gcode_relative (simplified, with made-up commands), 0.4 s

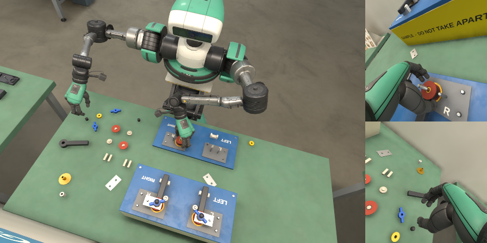R 479 -400 153, 1 -1 -100, 100 -9 1, 32, tips 15 23 125, 24 71 126, 6 70 125, -10 40 66, -21 39 60. L 441 64 50, 3 -1 -100, -71 -70 -2, 54, tips 15 -12 124, 24 -81 125, 6 -81 125, -10 -40 63, -21 -40 57. Base. Camera 912 128 990, -52 -8 -85, -27 96 8

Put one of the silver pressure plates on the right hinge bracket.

T1 G91 G1 X0.0 Y0.0 Z0.0 A0.0 B0.0 C0.0 S32.4
T2 G91 G1 X0.2 Y-0.1 Z3.7 A0.0 B0.0 C0.0 S54.4
T2 M100 (ring) 0.0 -0.4 1.4
T2 M100 (little) -0.5 0.0 1.1
